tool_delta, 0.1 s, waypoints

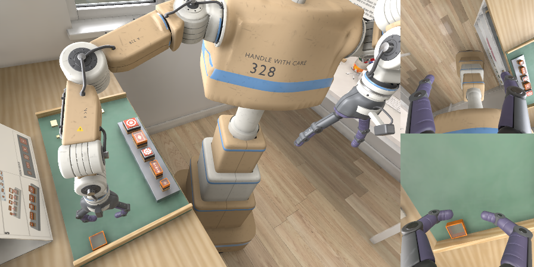R -172 735 292, 1 100 1, 98 -1 21, 48, tips 0 -33 130, 0 32 131. L 362 381 361, 0 100 0, -100 0 -10, 126, tips 0 75 146, 0 -74 147. Base. Camera 767, 11 74 67, 99 -15 0

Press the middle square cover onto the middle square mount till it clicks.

R452481507501500473501t500500501i500500500 L500500500500500500500
